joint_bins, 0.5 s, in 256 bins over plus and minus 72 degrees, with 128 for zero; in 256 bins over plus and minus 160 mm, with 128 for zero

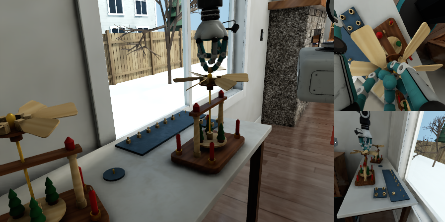R joints 10 4 132 -2 46 -94, 421 -69 309, -3 -3 -100, 7 100 -3, 89, tips 0 -124 123, 7 -4 147, -8 -10 124, 13 -17 93, -19 -5 149. Torso joints 744. Base. Camera 178 709 423, 46 -83 -31, -88 -47 -5

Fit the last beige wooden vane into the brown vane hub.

128 127 130 128 127 128 144 128 128 128 128 128 128 128 128 128 128 128 128 128 128 128 128 128 128 128
